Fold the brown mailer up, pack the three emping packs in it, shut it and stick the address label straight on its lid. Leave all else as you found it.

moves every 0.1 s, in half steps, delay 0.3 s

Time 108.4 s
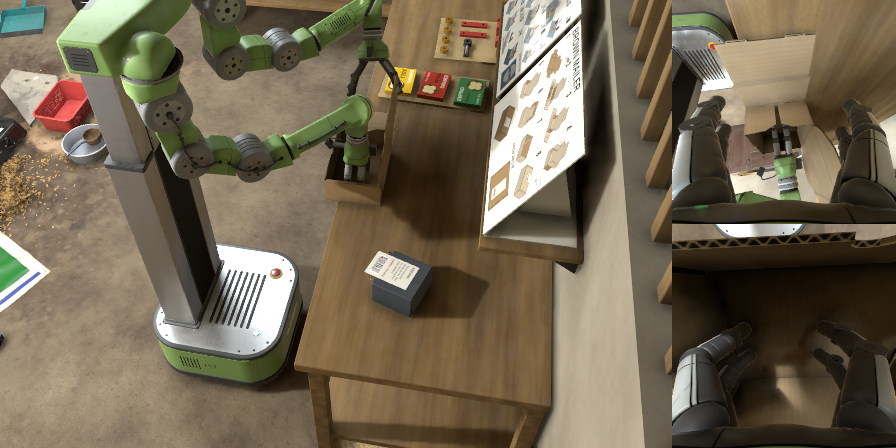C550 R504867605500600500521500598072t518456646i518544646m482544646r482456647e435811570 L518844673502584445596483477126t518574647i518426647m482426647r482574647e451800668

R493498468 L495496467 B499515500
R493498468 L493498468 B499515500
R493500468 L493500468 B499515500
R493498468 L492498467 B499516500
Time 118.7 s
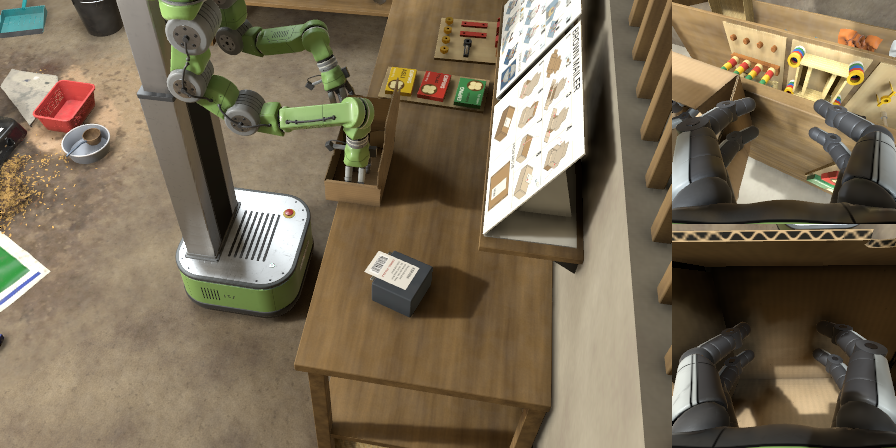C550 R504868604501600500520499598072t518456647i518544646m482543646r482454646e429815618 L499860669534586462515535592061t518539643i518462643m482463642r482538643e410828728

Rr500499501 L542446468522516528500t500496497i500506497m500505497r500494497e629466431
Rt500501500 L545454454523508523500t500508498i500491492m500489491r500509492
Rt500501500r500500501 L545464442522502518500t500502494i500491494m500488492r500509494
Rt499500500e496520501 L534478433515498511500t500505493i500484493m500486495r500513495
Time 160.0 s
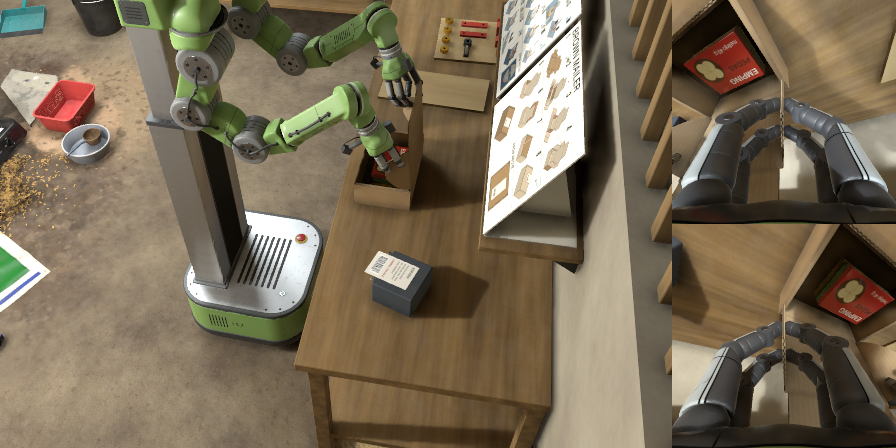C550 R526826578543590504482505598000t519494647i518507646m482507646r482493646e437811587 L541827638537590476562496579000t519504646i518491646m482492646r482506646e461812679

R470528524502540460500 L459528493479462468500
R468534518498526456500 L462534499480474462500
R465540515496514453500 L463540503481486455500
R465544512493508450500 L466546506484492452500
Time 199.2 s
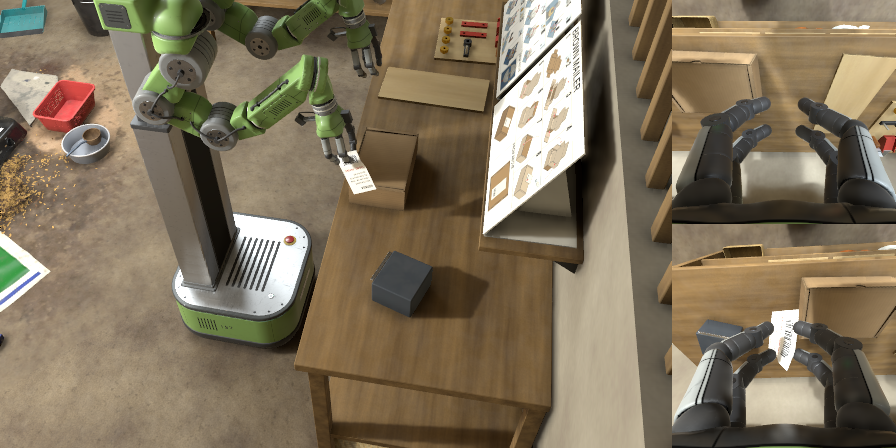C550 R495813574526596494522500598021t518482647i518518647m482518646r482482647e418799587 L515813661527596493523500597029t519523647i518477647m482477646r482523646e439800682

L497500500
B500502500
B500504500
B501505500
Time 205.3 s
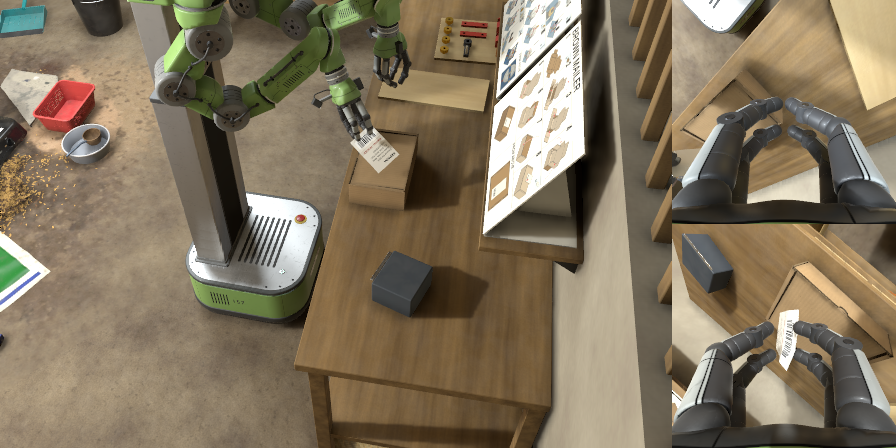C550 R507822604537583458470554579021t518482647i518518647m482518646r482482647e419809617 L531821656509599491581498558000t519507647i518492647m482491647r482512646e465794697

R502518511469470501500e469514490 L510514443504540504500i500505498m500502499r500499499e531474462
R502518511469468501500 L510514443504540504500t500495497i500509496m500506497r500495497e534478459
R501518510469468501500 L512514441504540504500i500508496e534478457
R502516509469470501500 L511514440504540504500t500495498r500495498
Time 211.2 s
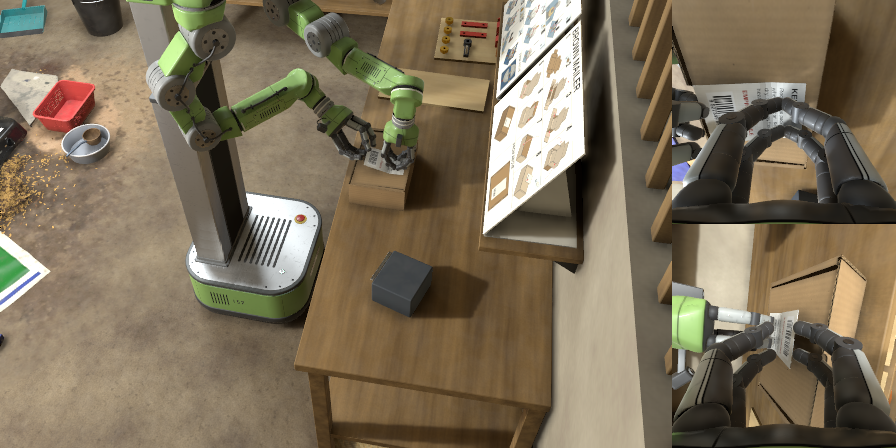C550 R509843609569550447440580497021t518482647i518518647m482518646r482482647e398818607 L531850602493600502597508477000t519503645i518493646m482496646r482506645e485783659

R496500501
hold
hold
R484498503
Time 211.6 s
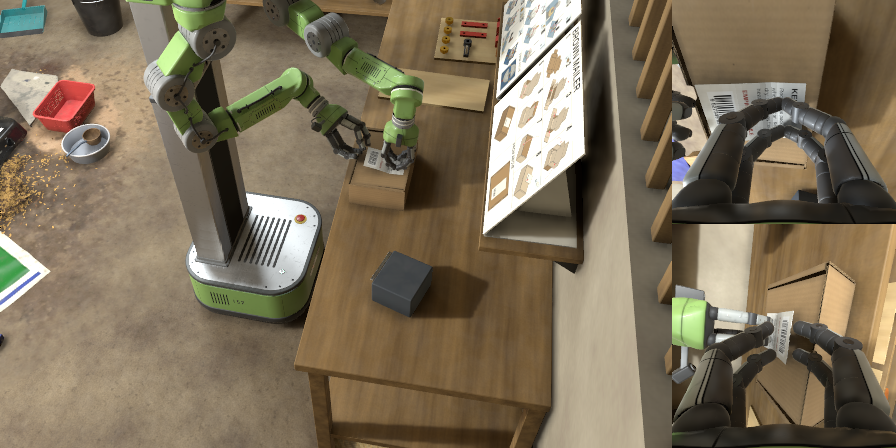C550 R505843610569550448440580497021t518482647i518518647m482518646r482482647e396817605 L531850602493600502597508477000t519503645i518493646m482496646r482506645e485783659

R467496505503502500500
R468492497510510499500
R480486483518518500500
R490482474524524500500
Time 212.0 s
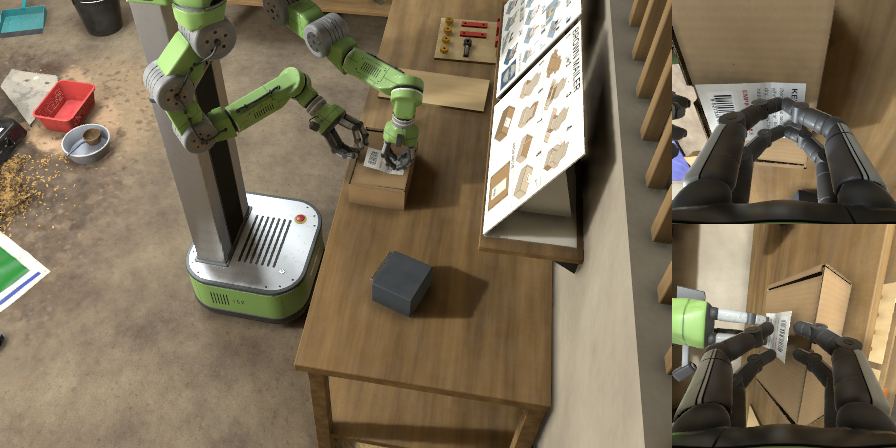C550 R503843611568550447439580497021t518482647i518518647m482518646r482482647e395817604 L531850602493600502597508477000t519503645i518493646m482496646r482506645e485783659

R495482470526528499500
R496482469527528497500e507492523
R496480469528528499500e507490523 Le497512505
R498480467528528499500
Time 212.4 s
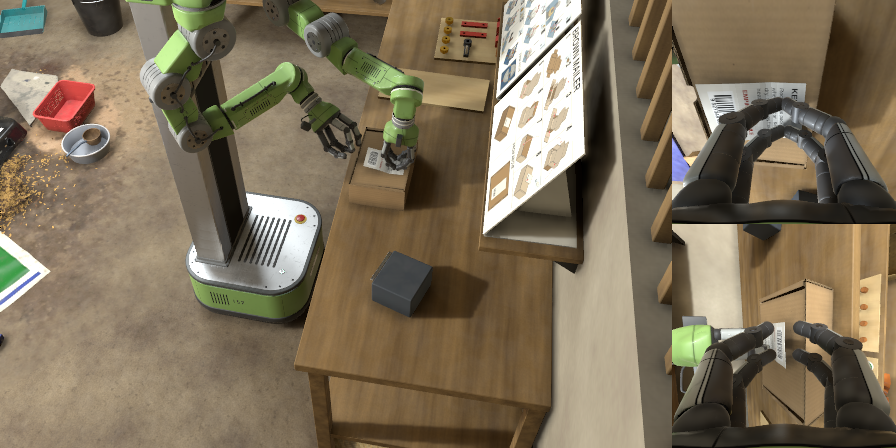C550 R498840607562557446441579516021t518482647i518518647m482518646r482482647e393815604 L531850602493600502597508477000t519503645i518493646m482496646r482506645e485783659

R499480466530530498500
R502478463533534498500
R507476456538538498500
R513476451541542498500
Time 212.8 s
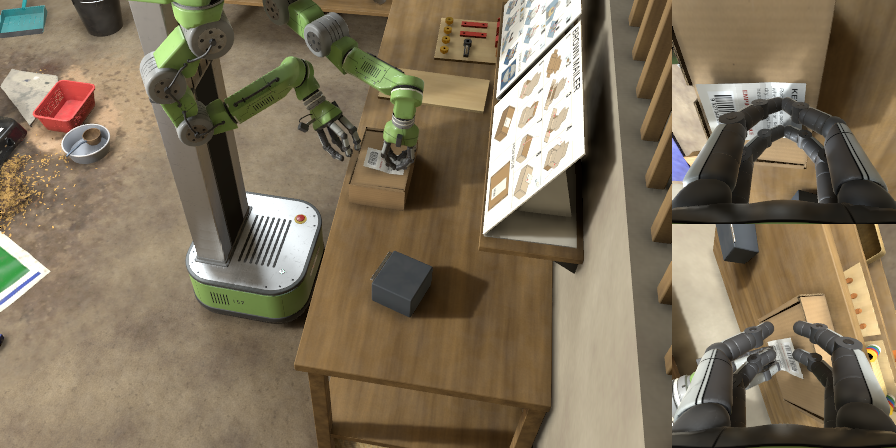C550 R497836600552568448448574544021t518482647i518518647m482518646r482482647e394814608 L531850602493600502597508477000t519503645i518493646m482496646r482506645e485783659

R519474446546544497500
R520474442548546497500
R521472439548548497500
R522472440548550497500
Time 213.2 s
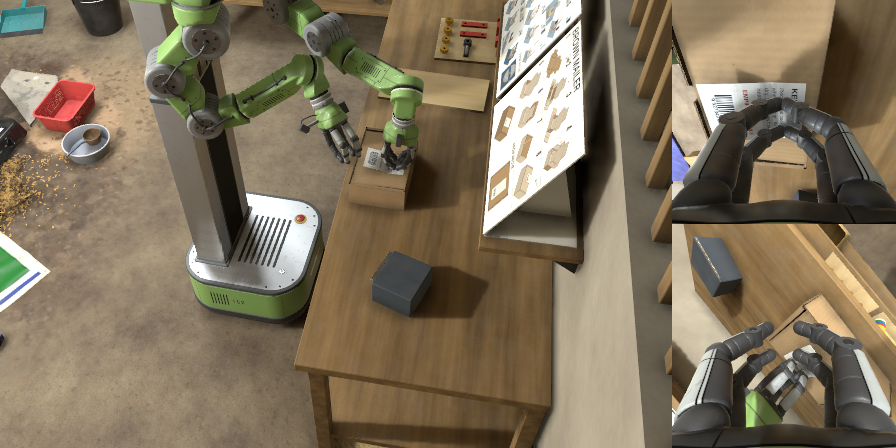C550 R499832591540581456466557575021t518482647i518518647m482518646r482482647e402814615 L531850602493600502597508477000t519503645i518493646m482496646r482506645e485783659

R522472440548550497500
R520474442548548497500
R519476446543542497500
R511484464528528499500
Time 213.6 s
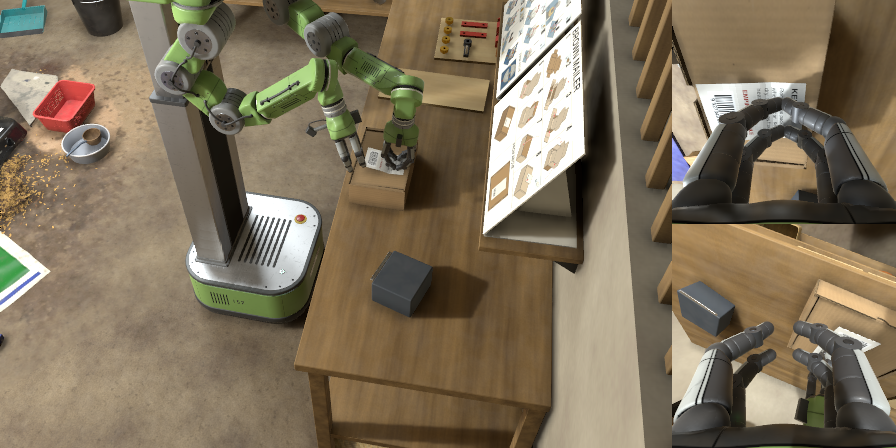C550 R503827579529592475498526596021t518482647i518518647m482518646r482482647e420810615 L531850602493600502597508477000t519503645i518493646m482496646r482506645e485783659

R505492485513512499500
hold
R500500500
hold
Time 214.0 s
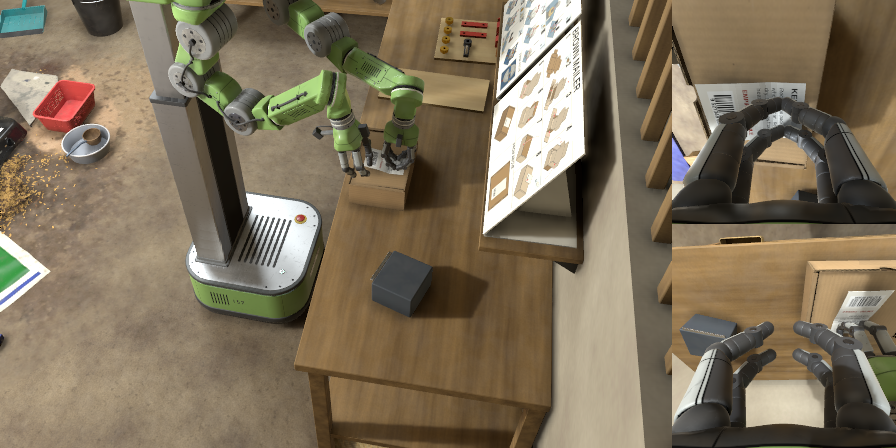C550 R506823571526596494523500597021t518482647i518518647m482518646r482482647e432804606 L531850602492600502597508477000t519503645i518493646m482496646r482506645e485783659

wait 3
R500502500
hold
R500500500500502500500
R501500501
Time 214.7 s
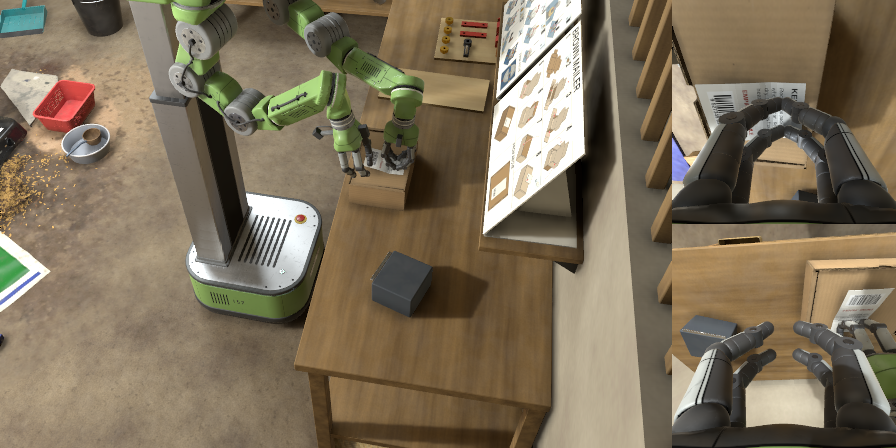C550 R506822571527596494523500597021t518482647i518518647m482518646r482482647e433804606 L531850602493600502597508477000t519503645i518493646m482496646r482506645e485783659

hold
L493522507
R500500500 L493502507
L491484508
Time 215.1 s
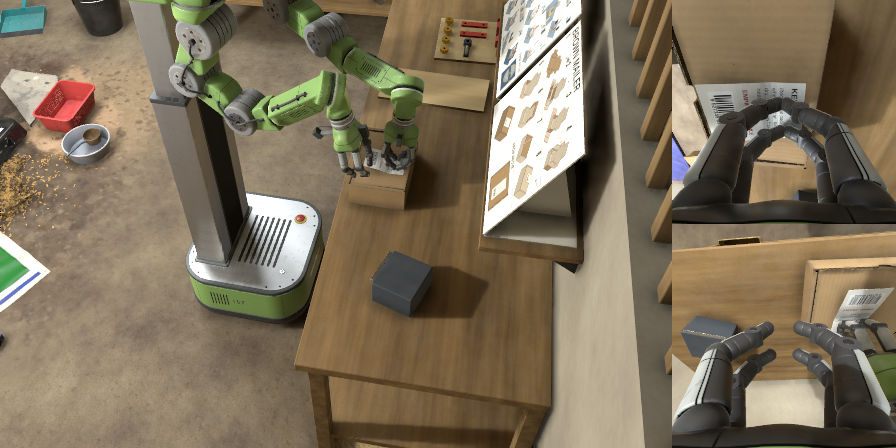C550 R506823571527596493524500597021t518482647i518518647m482518646r482482647e432804606 L531850602493600502597508477000t519503645i518493646m482496646r482506645e485783659

L472480511t500485492
L455490513m500522488
L461518513
L483536507
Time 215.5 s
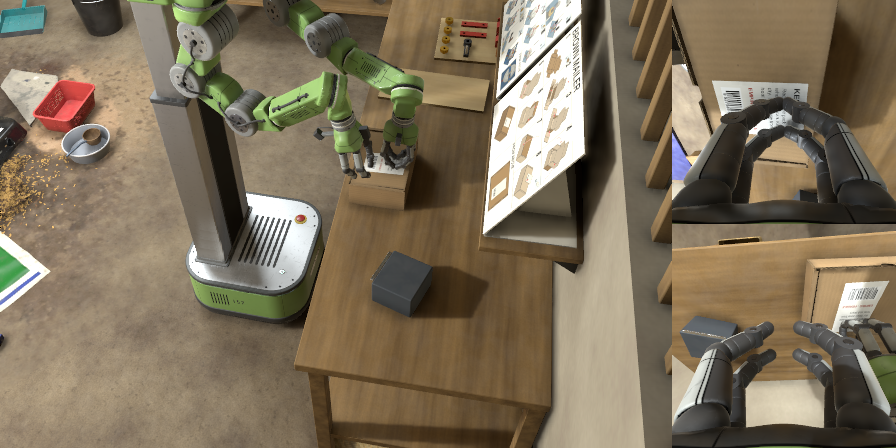C550 R506823570526596494524500597021t518482647i518518647m482518646r482482647e432804606 L530848603491600502597509477000t519504646i518494647m482496646r482506645e484783659

L497530503
L498520504
L498498504
L494476505
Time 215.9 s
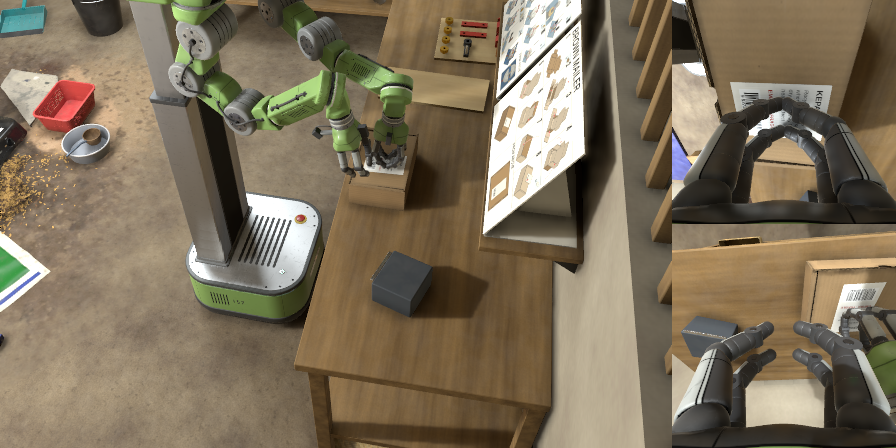C550 R505822571527596493524500597021t518482647i518518647m482518646r482482647e432804606 L524850604492600502597508477000t519503646i518493647m482496646r482506645e480788662

L474474510
L454488514
L459522515
L481540506
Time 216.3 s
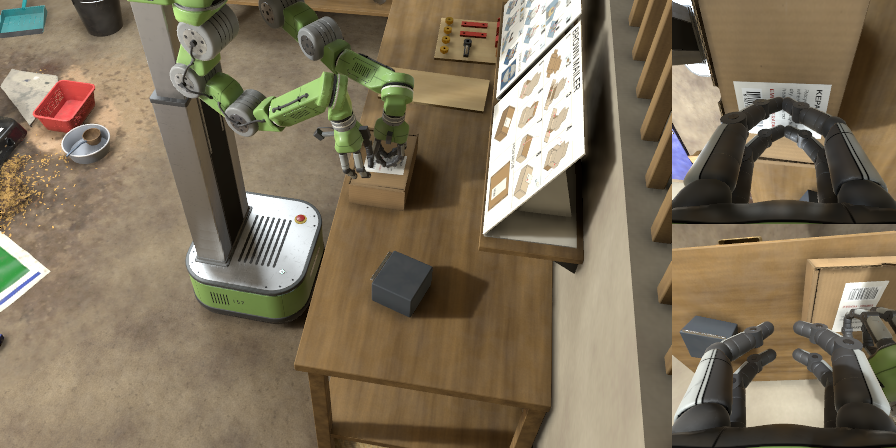C550 R506823570526596494524500597021t518482647i518518647m482518646r482482647e432804606 L524847604491600502597509477000t519503646i518494647m482496646r482506645e480787662

L499534501
L501518501
L500496503
L496474504
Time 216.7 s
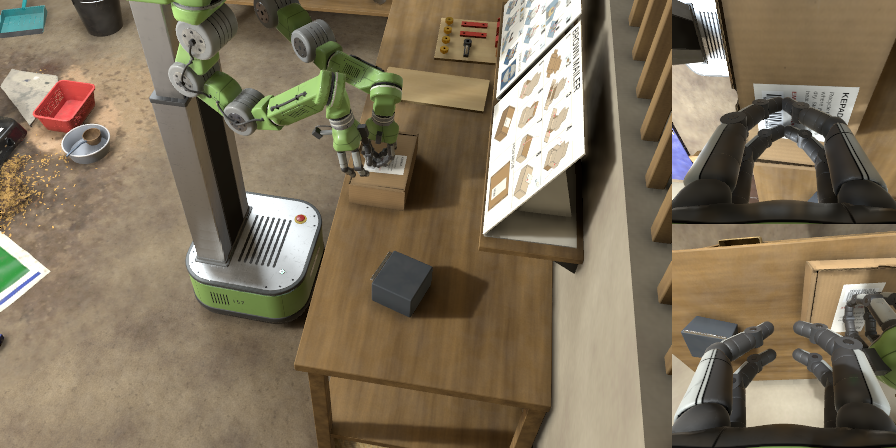C550 R505822571527596493524500597021t518482647i518518647m482518646r482482647e432804606 L518850606492600501597508477000t519503646i518493647m482496646r482506645e475792665

L478470509
L457486514
L461522513
L481542506
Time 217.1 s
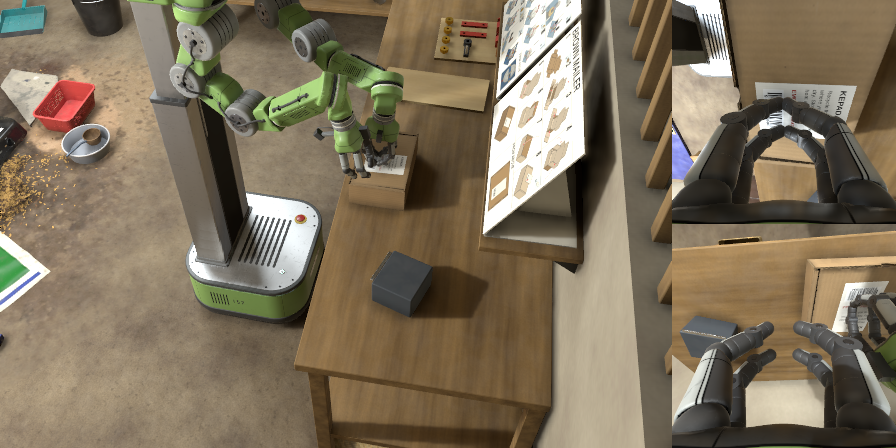C550 R506823570526596494524500597021t518482647i518518647m482518646r482482647e432804606 L518847606491600502597509477000t519503646i518493647m482496646r482506645e475791665

L497536503
hold
L500520503
L500516503
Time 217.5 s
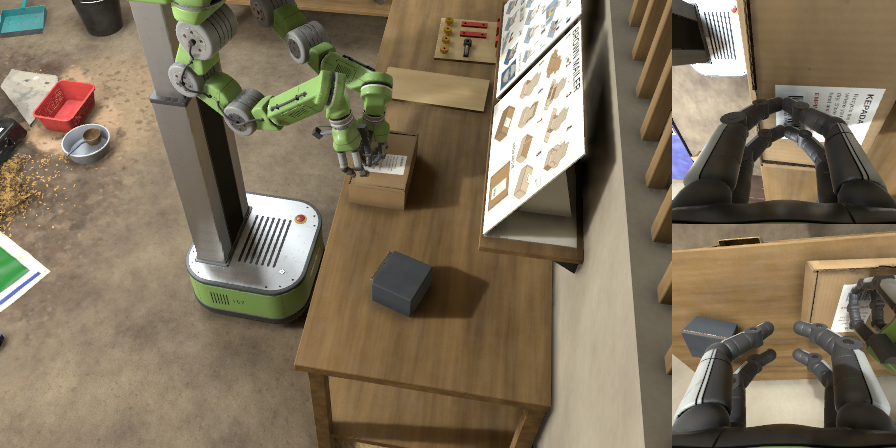C550 R505822571527596493524500597021t518482647i518518647m482518646r482482647e432804606 L512850607492600502597508477000t519503646i518493647m482496646r482506645e471795668

L498494504
L501468507
L506446519
L505442533
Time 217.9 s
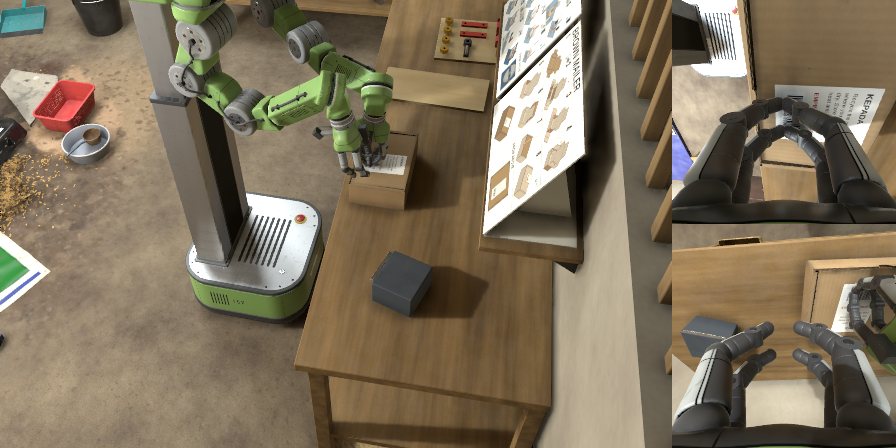C550 R506823571527596493524500597021t518482647i518518647m482518646r482482647e432804606 L512850607492600503597509477000t519503646i518493647m482496646r482506645e471794667

L501460531
L499480517
L500494506
hold
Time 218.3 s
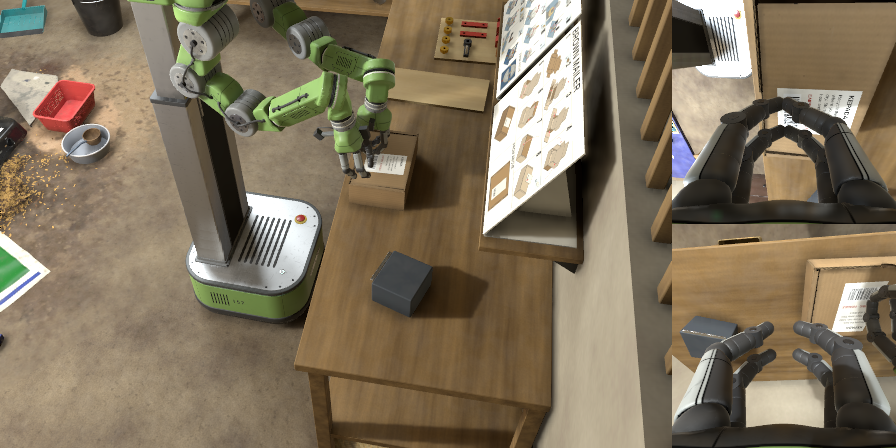C550 R506823570526596494524500597021t518482647i518518647m482518646r482482647e432804606 L513841611492600502597508477000t519503646i518493647m482496646r482506645e471791670

Lt500488494i500521489m500518491r500483492
Lt500495497i500511495m500508496r500493497
L499496511499496499500t500499499i500506498m500502499r500499500
L504484544496476496500t500504500i500500499m500497500r500503500
